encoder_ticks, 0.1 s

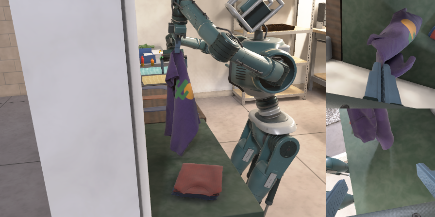R joints 73 79 -56 116 126 -75 -45, 385 -231 1138, 10 70 -71, 99 -14 0, 110. L joints 118 26 -72 87 117 -103 -112, 415 57 1299, 8 -25 -96, 9 97 -25, 2. Torso joints 434. Base. Camera 654 1480 1555, -11 -93 -34, -99 13 -5
2878,2952,1411,3370,3486,1200,1536,110,3387,2348,1223,3042,3377,872,770,2,434,0,0,2048

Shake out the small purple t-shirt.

2870,2940,1408,3362,3497,1202,1519,70,3385,2348,1227,3045,3376,869,753,0,434,0,0,2048
